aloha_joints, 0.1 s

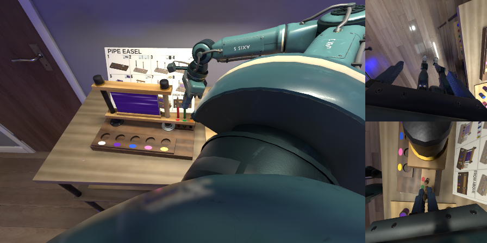R joints 65 103 -84 114 -82 59 141, 327 -458 170, 19 20 -96, 72 -70 0, 8. L joints 105 50 -87 119 -75 98 -109, 376 180 337, 0 0 -100, 0 -100 0, 110. Torso joints 507. Base. Head -56 48. Camera 73 -65 593, 37 -55 -74, -83 -56 0
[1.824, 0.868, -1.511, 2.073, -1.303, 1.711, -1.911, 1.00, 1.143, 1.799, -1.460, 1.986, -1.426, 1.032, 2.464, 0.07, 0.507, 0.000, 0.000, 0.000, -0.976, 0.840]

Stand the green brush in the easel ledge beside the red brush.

[1.824, 0.868, -1.511, 2.073, -1.303, 1.711, -1.911, 1.00, 1.135, 1.793, -1.469, 1.983, -1.433, 1.015, 2.464, 0.00, 0.507, 0.000, 0.000, 0.000, -0.975, 0.840]
